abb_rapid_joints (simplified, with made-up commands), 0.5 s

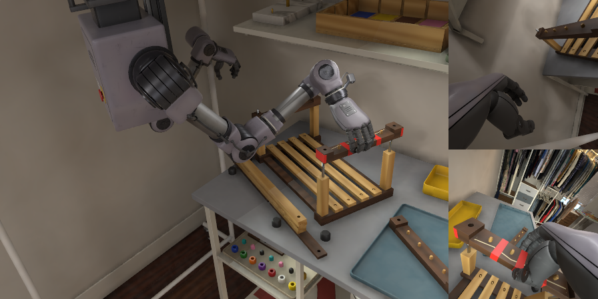R joints 31 -12 88 -52 -104 77, 556 -297 252, 18 -3 -98, 3 -100 4, 34, tips 16 22 124, 23 71 126, 5 71 125, -13 71 122, -33 70 109. L joints 6 9 139 -4 -104 -17, 417 346 273, 6 37 -93, -99 16 0, 39, tips 15 -20 124, 23 -73 126, 5 -74 125, -13 -73 121, -34 -74 110. Torso joints 689. Base. Camera -150 -1113 924, 28 80 -54, 91 -39 -11
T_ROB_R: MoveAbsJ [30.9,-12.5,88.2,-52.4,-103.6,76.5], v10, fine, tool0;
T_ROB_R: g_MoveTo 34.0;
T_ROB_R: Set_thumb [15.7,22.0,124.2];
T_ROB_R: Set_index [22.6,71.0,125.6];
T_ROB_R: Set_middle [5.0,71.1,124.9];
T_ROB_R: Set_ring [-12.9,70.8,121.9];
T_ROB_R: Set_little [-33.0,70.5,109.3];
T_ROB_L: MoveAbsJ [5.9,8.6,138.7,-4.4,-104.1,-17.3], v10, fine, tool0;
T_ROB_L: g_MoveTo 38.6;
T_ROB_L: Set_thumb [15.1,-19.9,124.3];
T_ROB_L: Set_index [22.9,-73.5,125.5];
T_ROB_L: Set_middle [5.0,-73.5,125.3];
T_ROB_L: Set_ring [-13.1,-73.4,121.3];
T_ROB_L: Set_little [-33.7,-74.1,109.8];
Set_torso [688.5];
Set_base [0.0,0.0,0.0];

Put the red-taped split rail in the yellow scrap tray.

T_ROB_R: MoveAbsJ [29.3,2.9,97.1,-30.8,-100.1,60.5], v200, fine, tool0;
T_ROB_R: g_MoveTo 19.1;
T_ROB_R: Set_thumb [18.0,55.7,112.2];
T_ROB_R: Set_index [20.7,51.2,120.2];
T_ROB_R: Set_middle [5.0,62.5,122.0];
T_ROB_R: Set_ring [-13.0,66.8,121.2];
T_ROB_R: Set_little [-34.9,68.3,109.3];
T_ROB_L: MoveAbsJ [6.8,6.4,138.2,-5.7,-104.2,-19.6], v20, fine, tool0;
T_ROB_L: g_MoveTo 39.1;
T_ROB_L: Set_thumb [15.0,-20.0,124.3];
T_ROB_L: Set_index [22.4,-73.6,125.5];
T_ROB_L: Set_middle [5.0,-73.9,125.3];
T_ROB_L: Set_ring [-12.9,-73.5,121.3];
T_ROB_L: Set_little [-34.1,-74.2,109.8];
Set_base [-0.1,-0.1,0.0];
